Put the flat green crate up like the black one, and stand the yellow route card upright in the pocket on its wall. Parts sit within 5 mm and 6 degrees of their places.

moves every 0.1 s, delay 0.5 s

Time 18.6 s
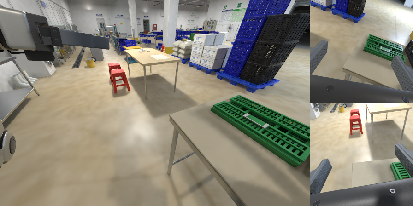C535 R581512302463524590591488541110e623560219 L466507324578520560561496421110e394562289 E509536

B521500501
B512500500
B505500499
B502500493
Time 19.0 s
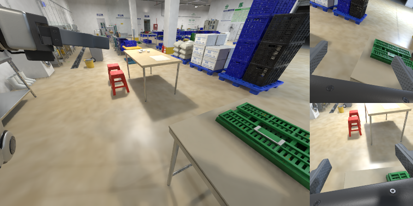C535 R581512302463524590591488541110e622560219 L466507324578520560561496421110e394562289 E509536

B504500484
B507500474
L501500501 B511500464
L501500501 B514499454
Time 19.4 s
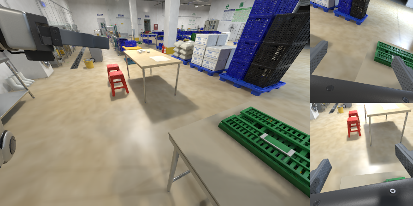C535 R581512302463524590591488541110e622560219 L466507324578520559561496421110e394562289 E509536

R501500500 L501500501 B516499446
B518499439
R501500499 B520499432
B521499426
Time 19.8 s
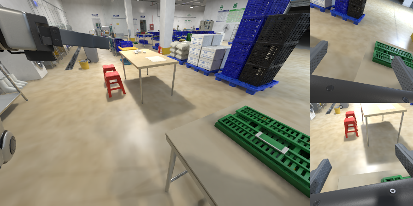C535 R581512302463524590591488541110e623560219 L466507324578520560561496421110e394562289 E509536

L501500500 B522498422
B523498420
L501500500 B523498419
B523499418
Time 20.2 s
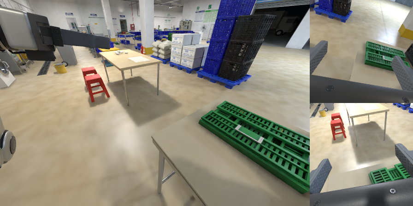C535 R582512302463524590591488541110e622560219 L467507324578520560561496421110e394561289 E509536

B523498419
B522498422
B521498426
B519499431
